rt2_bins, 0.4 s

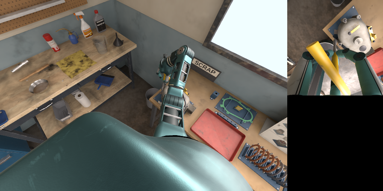R 521 309 287, 0 -1 -100, 34 -94 0, 7, tips 0 -13 150, 10 6 150, -10 6 149. Base. Camera 79 49 900, 36 37 -86, 72 -69 0

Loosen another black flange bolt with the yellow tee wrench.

0 126 108 128 128 128 41 207 128 128 128 128 128 128 128 128 128 128 128 128
